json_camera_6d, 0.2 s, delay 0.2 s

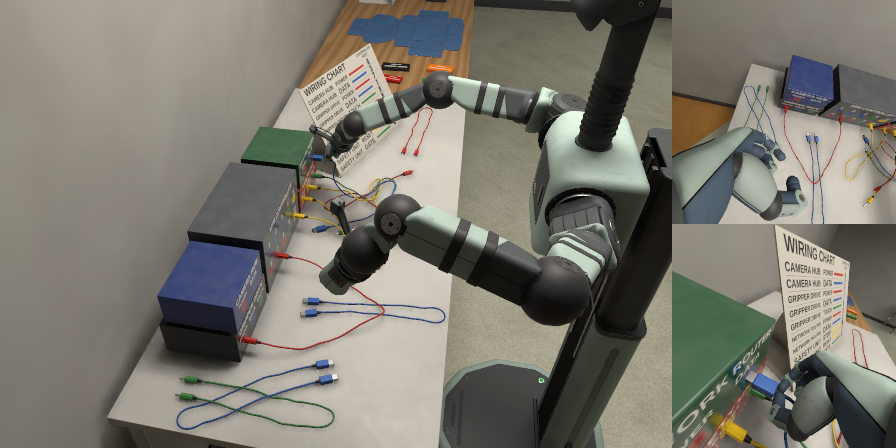R -35 -189 1700, -47 66 59, 27 -53 80, 0, tips 14 30 91, 16 44 92, 6 37 53, -9 36 47. L 20 72 1021, 30 -12 95, 69 -66 -30, 15, tips 14 -20 90, 14 -58 92, 5 -36 62, -8 -34 55. Base. Camera 1867, -1 -76 -65
{"right": {"position": [-0.035, -0.189, 1.700], "rotation": [-0.842, -0.534, -0.075, 0.266, -0.533, 0.803], "gripper": 0.000, "thumb": [0.014, 0.030, 0.091], "index": [0.016, 0.044, 0.092], "middle": [0.006, 0.037, 0.053], "ring": [-0.009, 0.036, 0.047]}, "left": {"position": [0.020, 0.072, 1.021], "rotation": [-0.658, -0.743, 0.118, 0.690, -0.659, -0.299], "gripper": 0.015, "thumb": [0.014, -0.020, 0.090], "index": [0.014, -0.058, 0.092], "middle": [0.005, -0.036, 0.062], "ring": [-0.008, -0.034, 0.055]}, "base": [0.000, 0.000, 0.000]}

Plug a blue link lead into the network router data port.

{"right": {"position": [-0.039, -0.191, 1.699], "rotation": [-0.812, -0.573, -0.109, 0.268, -0.533, 0.802], "gripper": 0.000, "thumb": [0.018, 0.052, 0.076], "index": [0.021, 0.024, 0.075], "middle": [0.006, 0.037, 0.053], "ring": [-0.009, 0.036, 0.047]}, "left": {"position": [0.019, 0.072, 1.021], "rotation": [-0.659, -0.743, 0.118, 0.690, -0.659, -0.299], "gripper": 0.015, "thumb": [0.014, -0.020, 0.090], "index": [0.014, -0.058, 0.092], "middle": [0.005, -0.037, 0.062], "ring": [-0.008, -0.033, 0.055]}, "base": [0.000, 0.000, 0.000]}
